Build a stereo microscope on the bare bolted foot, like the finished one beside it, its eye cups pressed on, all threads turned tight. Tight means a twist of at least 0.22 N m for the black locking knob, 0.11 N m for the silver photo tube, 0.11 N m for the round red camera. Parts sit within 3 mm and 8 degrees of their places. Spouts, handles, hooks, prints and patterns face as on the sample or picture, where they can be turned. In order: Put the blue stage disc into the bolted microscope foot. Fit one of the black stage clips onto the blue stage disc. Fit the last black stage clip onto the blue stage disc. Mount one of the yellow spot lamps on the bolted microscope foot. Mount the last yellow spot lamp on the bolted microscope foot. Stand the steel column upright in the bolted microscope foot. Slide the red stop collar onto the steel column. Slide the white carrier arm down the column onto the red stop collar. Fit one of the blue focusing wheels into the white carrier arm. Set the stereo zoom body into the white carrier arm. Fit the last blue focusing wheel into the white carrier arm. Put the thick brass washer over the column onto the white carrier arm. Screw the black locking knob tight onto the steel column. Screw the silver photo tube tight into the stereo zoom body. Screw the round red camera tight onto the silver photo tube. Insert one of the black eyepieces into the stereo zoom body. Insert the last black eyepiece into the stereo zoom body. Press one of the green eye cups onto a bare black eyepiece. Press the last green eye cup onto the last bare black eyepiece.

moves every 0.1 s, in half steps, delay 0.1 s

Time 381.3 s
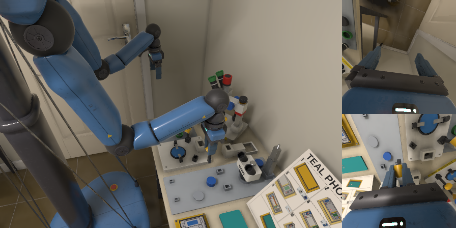C541 R531667391500600500487500599020e457630369 L474664524500600500464500593094e415630476

R464504538500570500500
R463508542500564500500
R463514542500554500500
R474522528500536500500
R489526511503518500500
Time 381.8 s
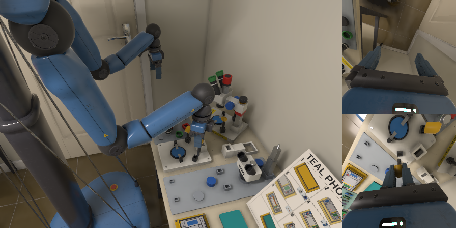C541 R522670402500600499543501590020e451631369 L474664524500600500464500593094e415630476

R497518503503508500500
R500504500500502500500
hold
hold
hold
